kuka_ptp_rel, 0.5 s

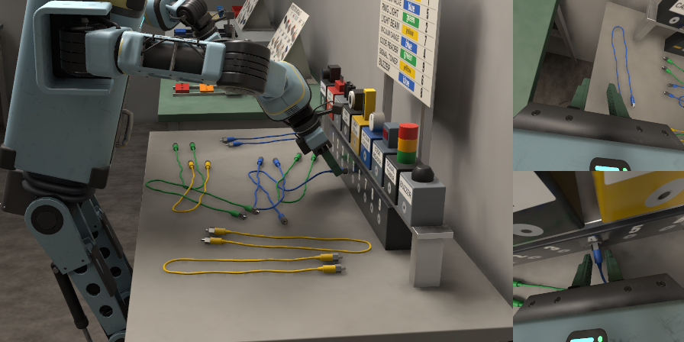R joints 103 23 -114 91 -130 58 86, 586 -106 52, 55 0 -84, 2 -100 0, 25. L joints 114 102 -101 141 -116 65 45, 366 416 196, 56 1 -83, 2 -100 0, 33. Torso joints 487. Base. Camera 247 -1784 649, 8 94 -33, 100 -9 0

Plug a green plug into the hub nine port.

R: PTP_REL {A1 1.44, A2 1.27, A3 0.60, A4 3.80, A5 0.23, A6 2.34, A7 1.25}
R: GRIP(35.3)
L: PTP_REL {A1 0.01, A2 0.06, A3 0.01, A4 0.06, A5 0.00, A6 0.01, A7 -0.01}
